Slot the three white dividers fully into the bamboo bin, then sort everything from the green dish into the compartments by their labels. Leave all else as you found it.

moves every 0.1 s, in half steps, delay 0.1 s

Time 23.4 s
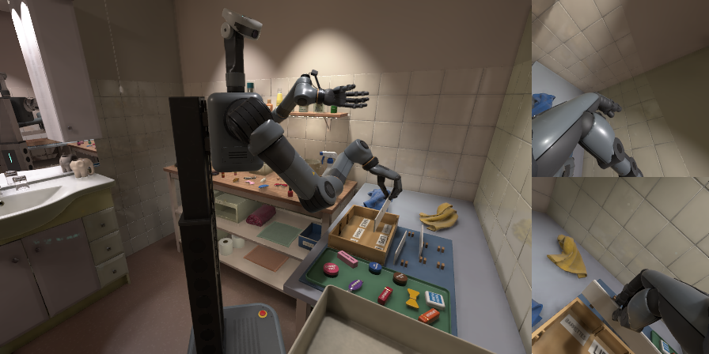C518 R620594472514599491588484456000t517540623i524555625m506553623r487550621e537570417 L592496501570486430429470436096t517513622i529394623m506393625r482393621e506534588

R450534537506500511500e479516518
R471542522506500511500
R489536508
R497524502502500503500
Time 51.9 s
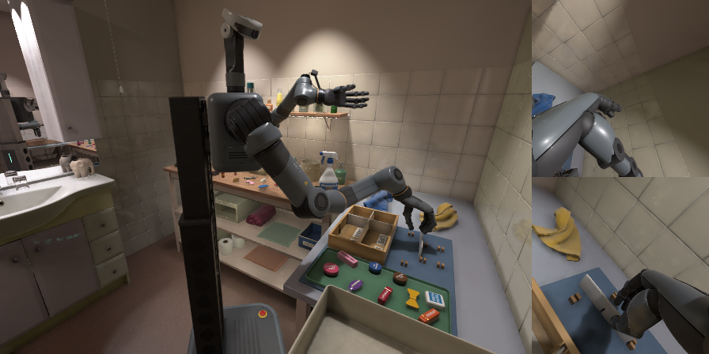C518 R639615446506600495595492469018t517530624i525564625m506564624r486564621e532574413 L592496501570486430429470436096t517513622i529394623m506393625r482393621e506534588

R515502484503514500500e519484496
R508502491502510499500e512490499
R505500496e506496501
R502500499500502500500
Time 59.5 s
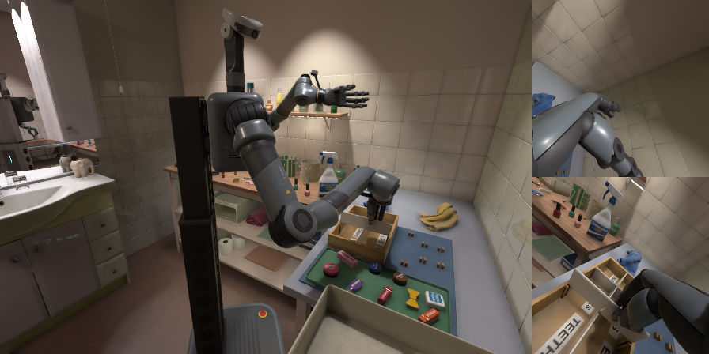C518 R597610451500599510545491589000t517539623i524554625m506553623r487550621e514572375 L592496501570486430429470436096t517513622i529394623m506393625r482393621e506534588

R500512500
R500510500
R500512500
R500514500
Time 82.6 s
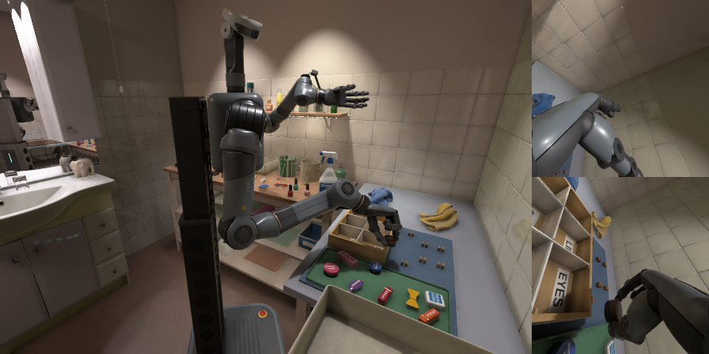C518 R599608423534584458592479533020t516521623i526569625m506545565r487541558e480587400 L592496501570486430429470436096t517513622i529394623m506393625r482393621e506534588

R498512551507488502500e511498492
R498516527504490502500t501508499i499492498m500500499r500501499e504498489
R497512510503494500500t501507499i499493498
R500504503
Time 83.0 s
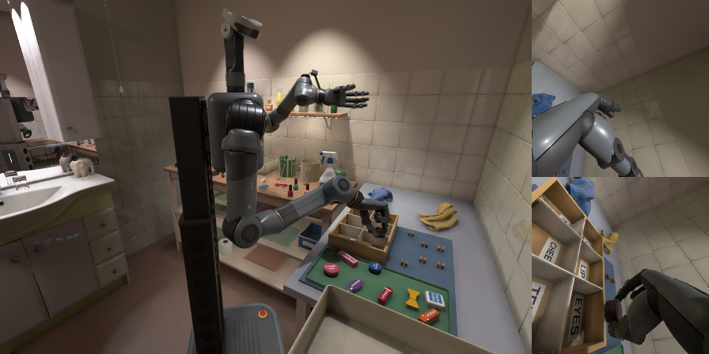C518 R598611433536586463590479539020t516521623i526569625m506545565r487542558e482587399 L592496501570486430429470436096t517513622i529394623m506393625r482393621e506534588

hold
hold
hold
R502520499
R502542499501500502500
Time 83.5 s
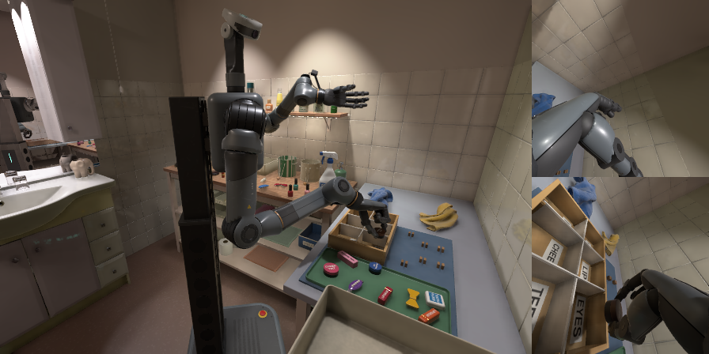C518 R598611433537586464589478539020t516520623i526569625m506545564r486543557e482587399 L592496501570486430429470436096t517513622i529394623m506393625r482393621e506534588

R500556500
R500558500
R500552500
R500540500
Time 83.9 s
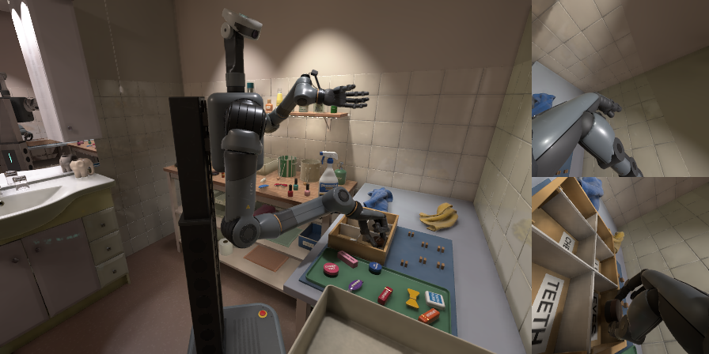C518 R598623433536586464590479539020t516520623i526569625m506545564r486543557e480587400 L592496501570486430429470436096t517513622i529394623m506393625r482393621e506534588

R500528500
R500520500t501505499i500495499
R500510500t500502500i500498500
Rt500499500i500501500
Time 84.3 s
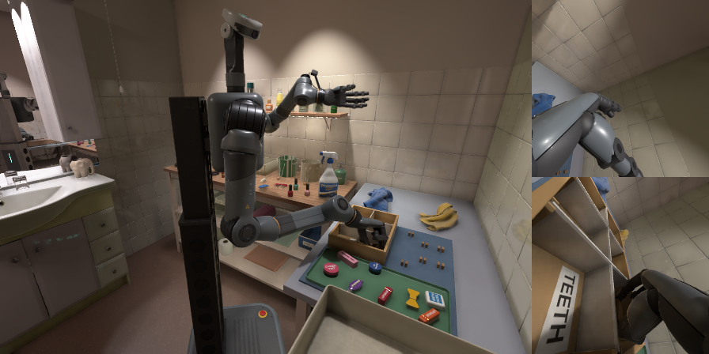C518 R598629433536586465590479539021t515520623i526569625m506545564r486543557e480588401 L592496501570486430429470436096t517513622i529394623m506393625r482393621e506534588

R499500498t500499500i500501500
Rt500498500i500502500
Rt500498500i500502500
Rt500497500i500503500
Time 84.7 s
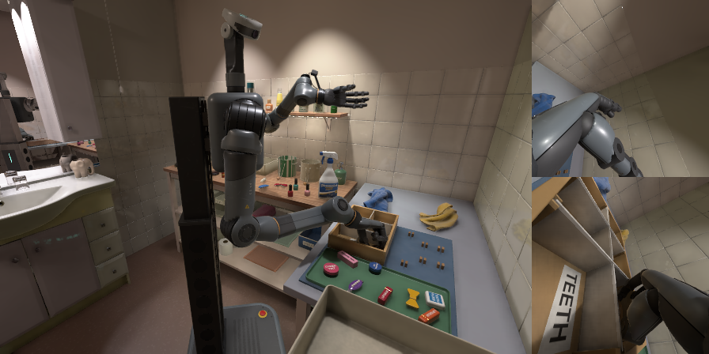C518 R598629433536586465590479539023t515519623i526571625m506545564r486543557e480588401 L592496501570486430429470436096t517513622i529394623m506393625r482393621e506534588

Rt501499500i501503500m500499504r500499503
Ri500503500m500499507r500498506
Rm500499507r500498507
Rm500500505
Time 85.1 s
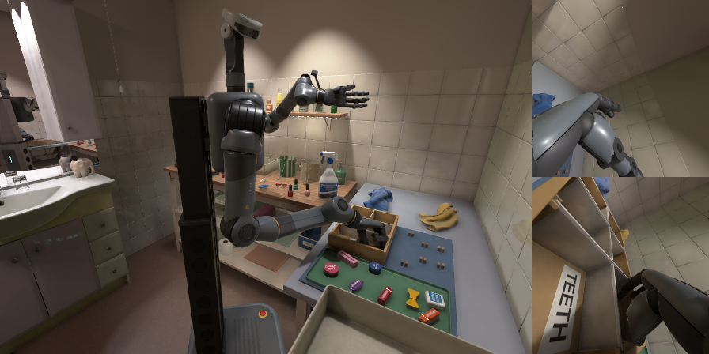C518 R598629433536586465590479539026t516517623i526574625m506544568r487541560e480587401 L592496501570486430429470436096t517513622i529394623m506393625r482393621e506534588

hold
hold
R500476500
R500452500
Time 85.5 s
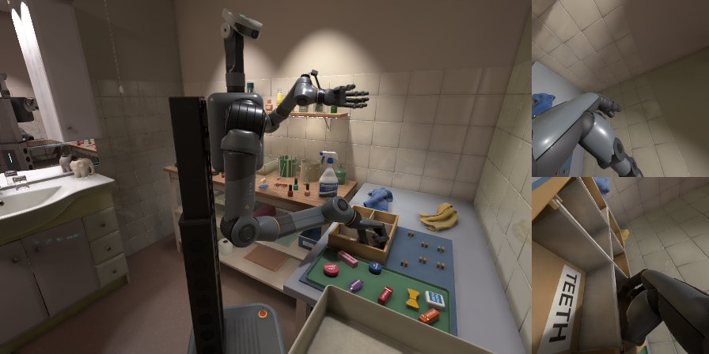C518 R598629433536586465590479539026t516517623i526575625m506544573r487540565e480587401 L592496501570486430429470436096t517513622i529394623m506393625r482393621e506534588

R498442494506512501500m500500501r500500501
R494448485512524503500t500498500i500503500m500500502r500500502e502502506
R481460462516530505500t501496500i501505500e493498490
R470474440516530505500e477494482
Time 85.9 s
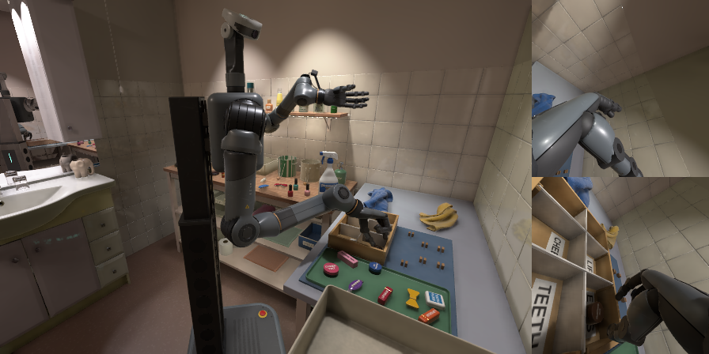C518 R596616429529590467594478525029t516515623i526578625m506544574r487540566e480587400 L592496501570486430429470436096t517513622i529394623m506393625r482393621e506534588

R466488428516532505500e468492481
R466494428516532505500t500498500e468492484
R472504439515530504500
R478516454515530504500
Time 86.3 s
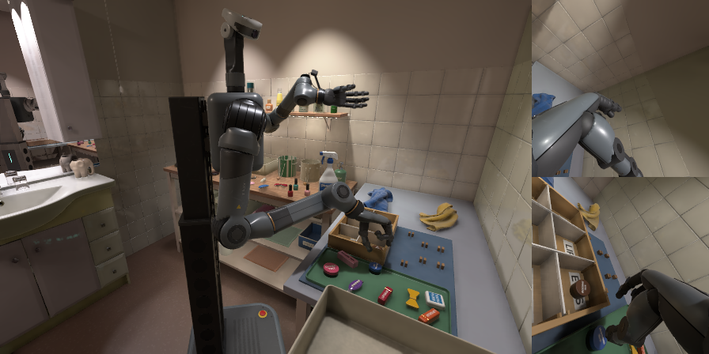C518 R589615414519594473598480500033t517513623i527580625m506544575r487540567e473586398 L592496501570486430429470436096t517513622i529394623m506393625r482393621e506534588

R486526471512526503500e490500503
R492528483510520503500e502498486
R498524491507514502500e506500491
R499518496506510501500
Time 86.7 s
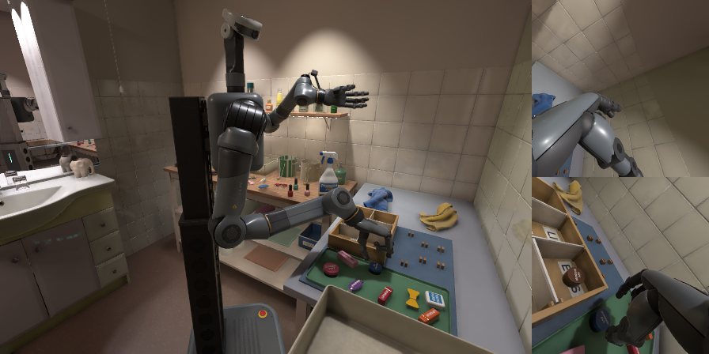C518 R587620410513597478597483484033t517512623i527580625m506544575r487540567e472586397 L592496501570486430429470436096t517513622i529394623m506393625r482393621e506534588

R499510498503506500500
hold
hold
hold
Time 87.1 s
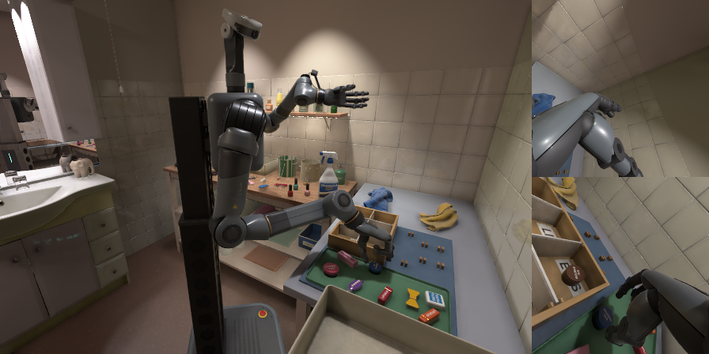C518 R587622410512597479597484480033t517512623i527580625m506544575r487540567e472586398 L592496501570486430429470436096t517513622i529394623m506393625r482393621e506534588

hold
R497516502
R495530504
R495534504
R498530501
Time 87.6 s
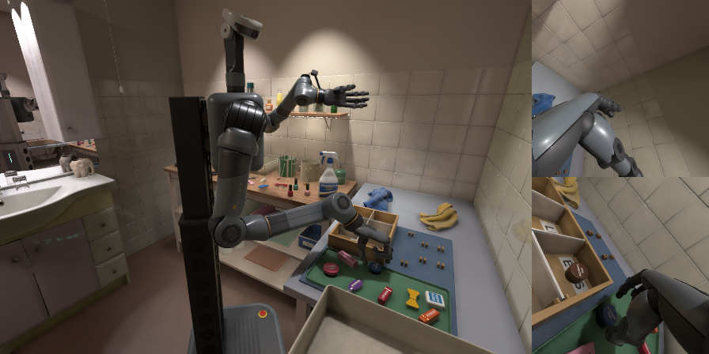C518 R586625410512597479597484480033t517512623i527580625m506544575r487540567e471586399 L592496501570486430429470436096t517513622i529394623m506393625r482393621e506534588

R499518498
R499506498
hold
Rt500503500i500497500
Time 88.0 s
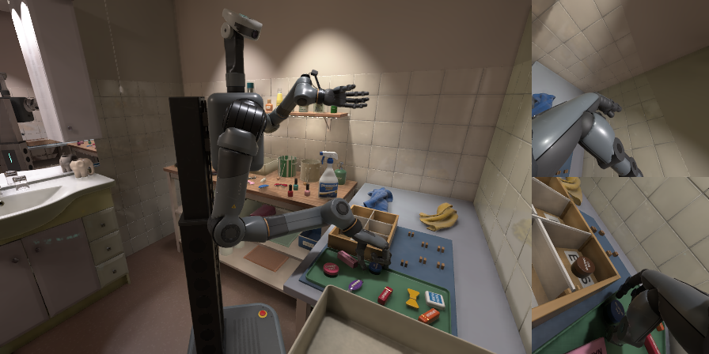C518 R586630410512597479597484480033t517512623i527580625m506544575r487540567e471586399 L592496501570486430429470436096t517513622i529394623m506393625r482393621e506534588

Rt500505500i500495500
Rt500505500
Rt500504500i500495500
Rt500504500i500495500
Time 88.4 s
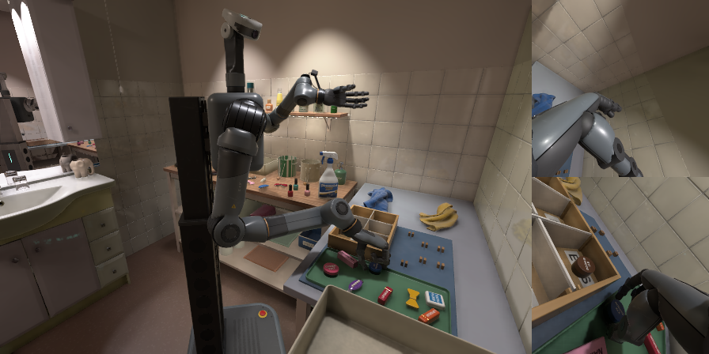C518 R586629410512597479597484480027t517517623i526576625m506544575r487540567e471586399 L592496501570486430429470436096t517513622i529394623m506393625r482393621e506534588

Ri500495500
Rt500503500i500495500
Rt500504500i500495500
Rt500502500i500497500
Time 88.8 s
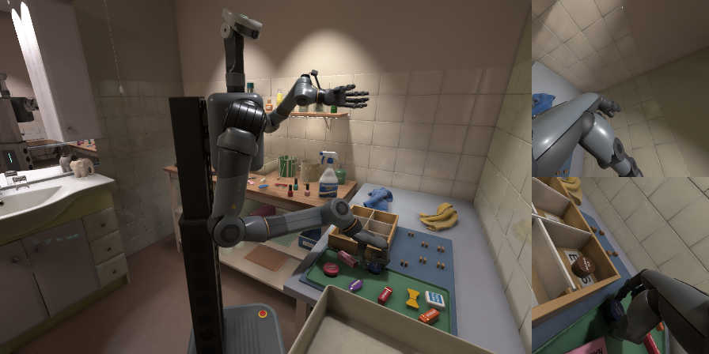C518 R586629410512597479597484480021t517520624i526570625m506544575r487540567e471586399 L592496501570486430429470436096t517513622i529394623m506393625r482393621e506534588

Rt501508499i500492498m500500498r500500498
Rt501514497i499487496m500500497r500500497
Rt502516497i499485496m500500497
R500496500t502517497i499485496m500500497r500500497
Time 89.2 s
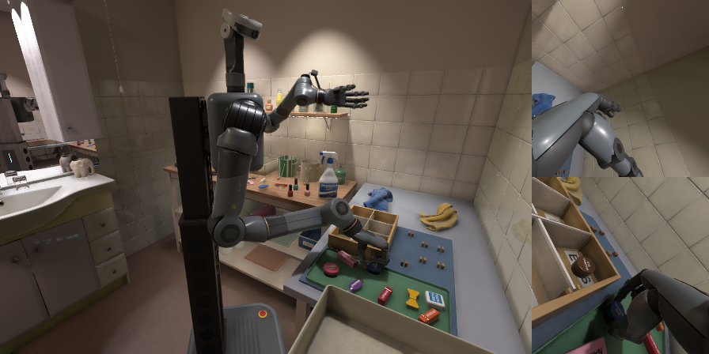C518 R586629410512597479597484480019t516521623i525569625m506544572r487540564e471586399 L592496501570486430429470436096t517513622i529394623m506393625r482393621e506534588

R500474500i499485496m500500497r500500497
R500452500501498502500m500500497
R500442500501490502500m500500497r500500497
R500444500501482502500
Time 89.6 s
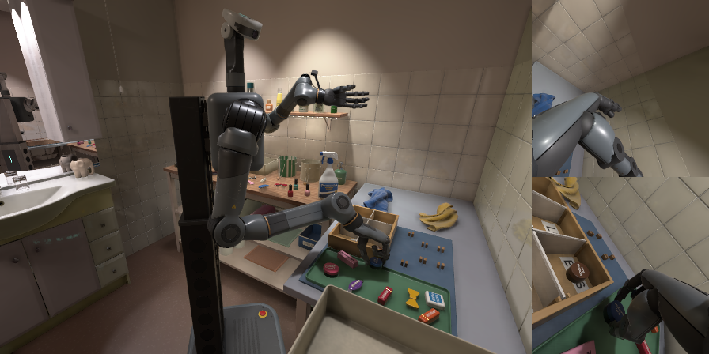C518 R586621411512597480597484483018t515522624i525569625m506544568r487540561e471586398 L592496501570486430429470436096t517513622i529394623m506393625r482393621e506534588

R499454498502474503500m500500497r500501497
R500462500505468504500
R501472504505464504500t504516496m500500497r500501498
R503478510505464504500
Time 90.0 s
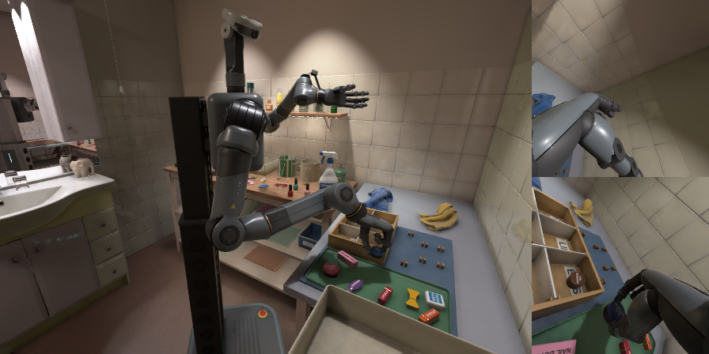C518 R586613411514598485599487505018t515522624i525569625m506544565r487541558e472583388 L592496501570486430429470436096t517513622i529394623m506393625r482393621e506534588

R503482518505464504500e517478445
R505484524505464504500m500501499r500501499
R506488531505464504500
R506492535505464504500
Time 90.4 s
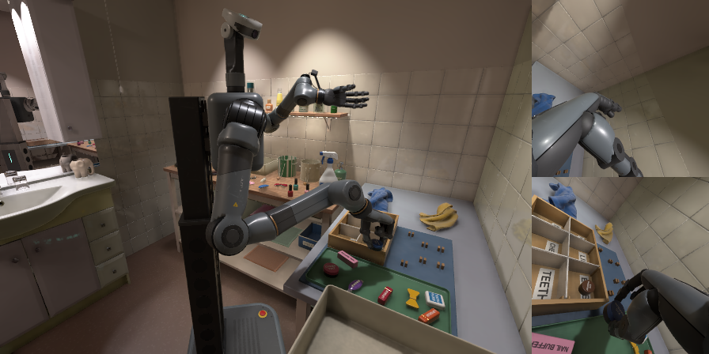C518 R587610416515599493595488530019t516522623i525569625m506545564r486542557e476579378 L592496501570486430429470436096t517513622i529394623m506393625r482393621e506534588

R510494540506464505500
R509496543506464505500
R510496540505466504500
R509498538505466504500
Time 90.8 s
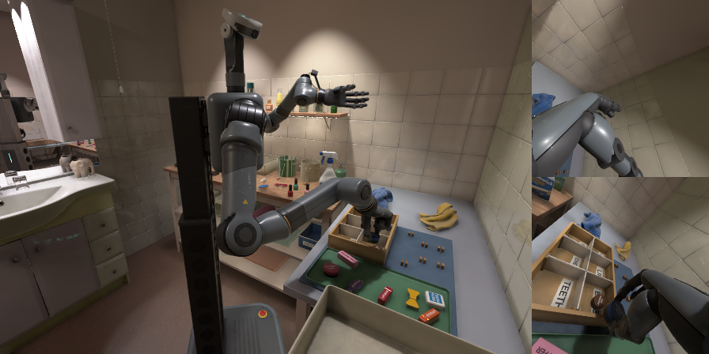C518 R589609425512599500584490554019t516522623i525569625m506545563r486542556e485575371 L592496501570486430429470436096t517513622i529394623m506393625r482393621e506534588

R509500543505464504500
R510500547505464504500
R511502544505464504500
R510504537505464504500
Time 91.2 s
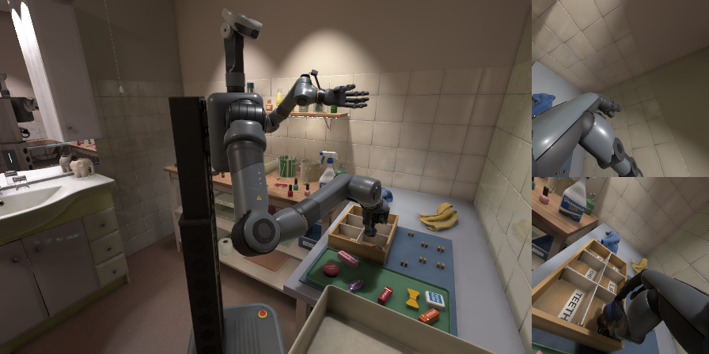C518 R591609435509599506567489574019t516522623i525569625m506545563r486542556e495572368 L592496501570486430429470436096t517513622i529394623m506393625r482393621e506534588

R509506528506466505500
R506508521506466505500
R502508513505470504500
R502508506504476502500
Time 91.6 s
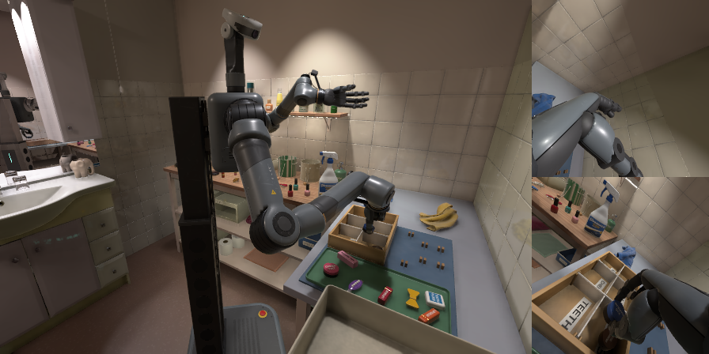C518 R592610440504599511547488588019t516522623i525569625m506545563r486542556e505569367 L592496501570486430429470436096t517513622i529394623m506393625r482393621e506534588

R500506503504482502500
R500504500503488500500
R500502500
hold
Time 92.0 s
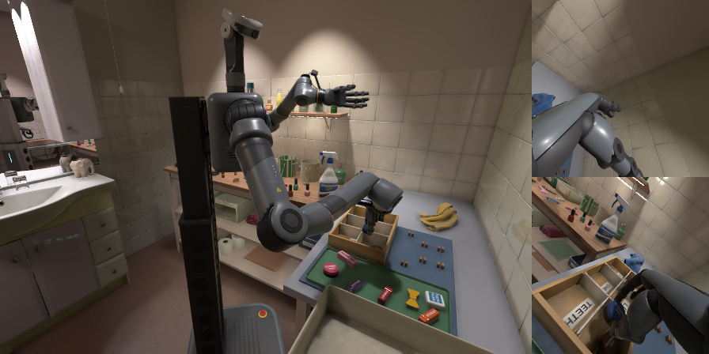C518 R592612440502599514538486591019t516522623i525569625m506545563r486542556e507568367 L592496501570486430429470436096t517513622i529394623m506393625r482393621e506534588

hold
R500522500500498500500t505516497
R500544500500494500500
R500556500
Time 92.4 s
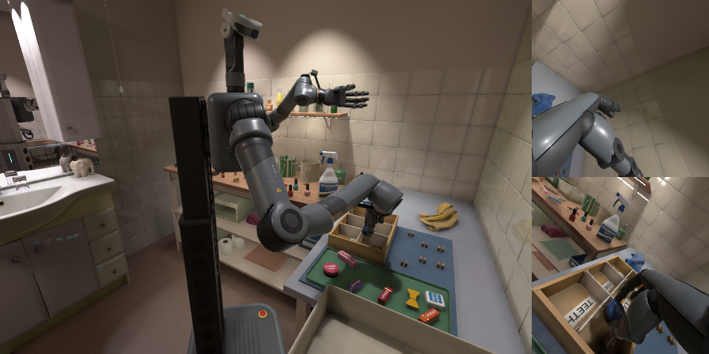C518 R592615441502599514537487592019t517521623i525569625m506545563r486542556e507568367 L592496501570486430429470436096t517513622i529394623m506393625r482393621e506534588

R500556500
R499550498
R500540500
R500528500
